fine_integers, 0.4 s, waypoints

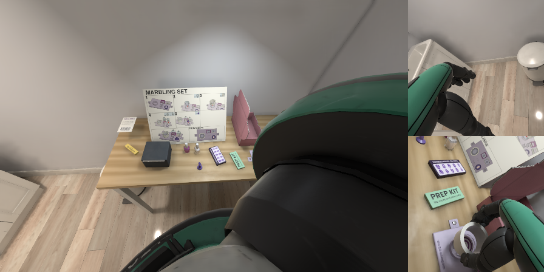R 162 -519 79, 3 1 -100, 98 20 3, 44, tips 16 14 125, 25 72 126, 7 73 125, -10 43 56, -22 42 51. L 429 447 303, 0 0 -100, -100 0 0, 96, tips 15 12 123, 21 -106 124, 4 -106 125, -13 -107 122, -28 -104 102. Base. Head -39 49. Camera 79 -49 639, 48 -42 -77, -63 -78 3
16167,-51924,7912,19698,24237,333,4372,1585,1369,12467,2483,7200,12560,680,7282,12535,-1049,4330,5560,-2209,4179,5078,42930,44729,30257,22200,-22197,-11,9600,1502,1198,12309,2111,-10566,12424,399,-10620,12530,-1256,-10691,12154,-2817,-10437,10222,0,0,0,-6790,8484

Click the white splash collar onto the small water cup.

15737,-52705,7007,19255,23544,1849,2907,1916,5084,11462,2188,5187,12037,587,5346,11841,-1025,4274,5563,-2163,4177,5071,42919,44710,30273,22202,-22198,-12,9600,1502,1198,12309,2111,-10566,12424,399,-10619,12530,-1256,-10691,12154,-2817,-10436,10222,3,0,-1,-6780,8480
